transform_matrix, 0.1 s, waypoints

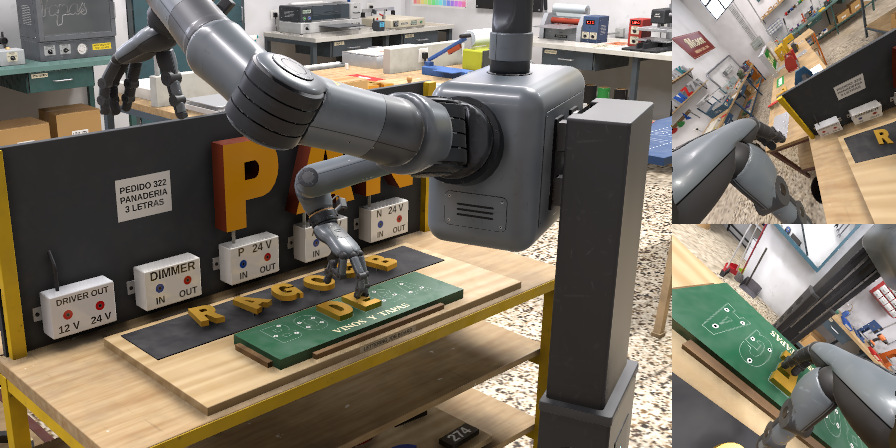R 479 -259 68, 3 9 -100, -94 34 1, 93, tips 17 -8 123, 29 102 124, 6 102 124, -13 40 66. L 534 276 541, 0 0 -100, -100 0 0, 96, tips 17 13 122, 29 -106 123, 6 -107 125, -18 -107 121. Camera -373 1340 793, 46 -84 -31, -88 -48 -1
right matrix: -0.341 -0.940 0.026 0.479 -0.935 0.342 0.090 -0.259 -0.093 0.006 -0.996 0.068; gripper: 0.093; thumb: 0.017 -0.008 0.123; index: 0.029 0.102 0.124; middle: 0.006 0.102 0.124; ring: -0.013 0.040 0.066
left matrix: 0.001 -1.000 -0.001 0.534 -1.000 -0.001 0.000 0.276 0.000 0.001 -1.000 0.541; gripper: 0.096; thumb: 0.017 0.013 0.122; index: 0.029 -0.106 0.123; middle: 0.006 -0.107 0.125; ring: -0.018 -0.107 0.121

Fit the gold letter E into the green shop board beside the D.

right matrix: -0.341 -0.939 0.031 0.479 -0.936 0.343 0.078 -0.259 -0.083 -0.002 -0.997 0.046; gripper: 0.092; thumb: 0.017 -0.007 0.123; index: 0.029 0.101 0.125; middle: 0.006 0.101 0.125
left matrix: 0.001 -1.000 0.000 0.533 -1.000 -0.001 0.000 0.276 0.000 0.000 -1.000 0.541
